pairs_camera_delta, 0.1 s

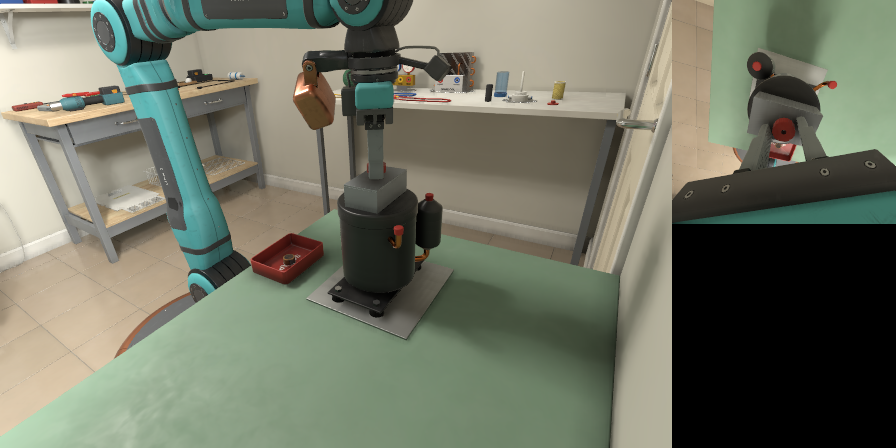R 60 -88 567, 7 88 46, -10 47 -88, 36. Camera 407, -7 -88 -46

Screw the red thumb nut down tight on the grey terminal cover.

position x=+1 y=+1 z=+0 rotation rx=-2.1 ry=-27.0 rz=-14.0 grip=+5
